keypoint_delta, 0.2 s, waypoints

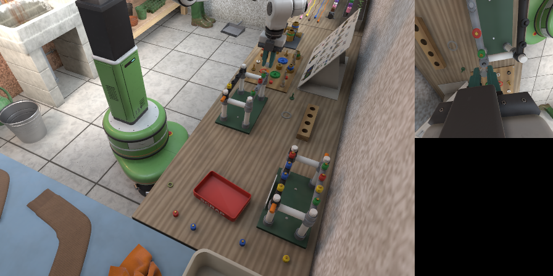R 254 632 1000, -1 100 0, -90 -1 44, 18. Base. Camera 837, 1 74 68, 100 -1 0

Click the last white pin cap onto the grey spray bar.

R500509501484501508516501492 B500500500
